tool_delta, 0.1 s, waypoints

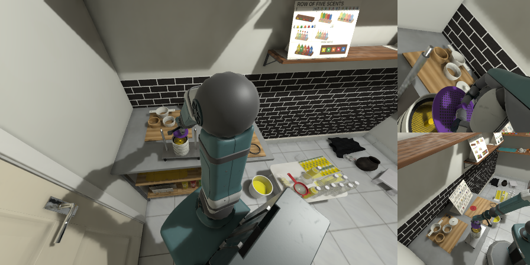R -102 579 521, -2 100 6, -35 -7 93, 1, tips 18 34 106, 19 56 107, 7 44 63. Base. Head -39 49. Camera 1598, 0 75 66, 100 0 0

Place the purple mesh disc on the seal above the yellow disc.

R514492519500501499501t501506497i501493497m500500500 B501500500 E502501
